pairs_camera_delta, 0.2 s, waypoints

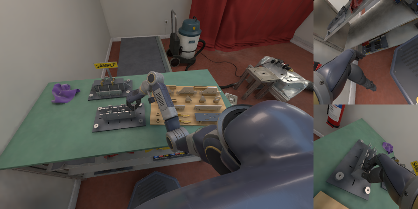R -135 20 690, -9 61 79, -99 5 -15, 0, tips 15 41 124, 24 54 125, 6 54 125, -10 43 56, -22 42 51. L -268 717 687, 0 61 79, 47 70 -54, 96, tips 15 12 123, 21 -106 124, 4 -106 125, -13 -107 122, -28 -104 102. Base. Head -28 52. Camera 1504, 0 -61 -79

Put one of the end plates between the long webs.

R: position x=-1 y=+3 z=+4 thumb thumb_x=+2 thumb_y=+22 thumb_z=-9 index index_x=-2 index_y=-11 index_z=-5 middle middle_x=-1 middle_y=-11 middle_z=-6 ring ring_x=+0 ring_y=-1 ring_z=+0 little little_x=+0 little_y=+0 little_z=+0 | base forward=+0 left=+0 turn_left=+0.0 | head pan=+0.1 tilt=+0.0
